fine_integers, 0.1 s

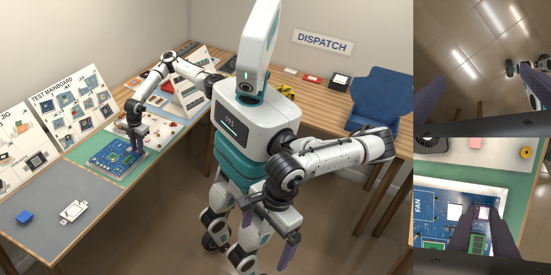R 354 -422 39, 0 0 -100, -48 88 0, 26. L 361 447 415, 0 0 -100, 0 -100 0, 128. Base. Camera 767 748 1146, -44 -63 -64, -84 54 5
35419,-42217,3879,7715,-30420,-26,2625,36124,44722,41488,31406,24,24,12800,0,0,0

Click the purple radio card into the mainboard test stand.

35426,-42210,4078,7718,-30422,-59,0,36177,44689,41523,31414,24,15,12800,22,-4,1
